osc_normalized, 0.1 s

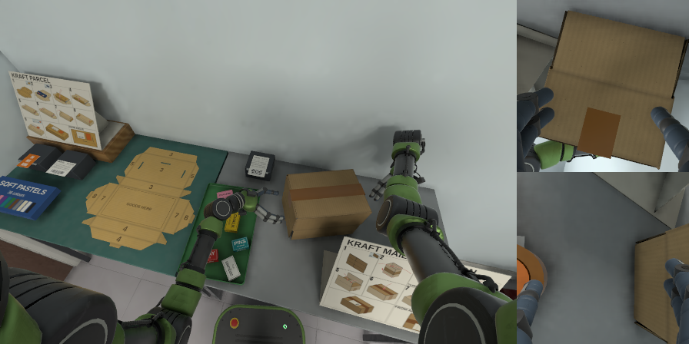R 576 -477 126, -47 23 -85, -27 88 39, 126, tips 0 -75 145, 12 74 147, -12 74 146. L 508 -46 130, 5 -93 -36, 98 11 -16, 105, tips 0 62 146, 12 -60 147, -12 -60 147. Base. Camera 108 2 891, 59 3 -81, 6 -100 0

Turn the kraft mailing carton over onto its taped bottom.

[0.000, 0.000, 0.000, 0.000, 0.000, 0.000, -1.00, 0.000, 0.000, 0.000, 0.000, 0.000, 0.000, 0.000, 0.000, 0.000, 0.000, 0.000, 0.000, 0.000, 0.000, 0.000, -0.67, 0.000, 0.000, 0.000, 0.000, 0.000, 0.000, 0.000, 0.000, 0.000, 0.000, 0.000, 0.000]
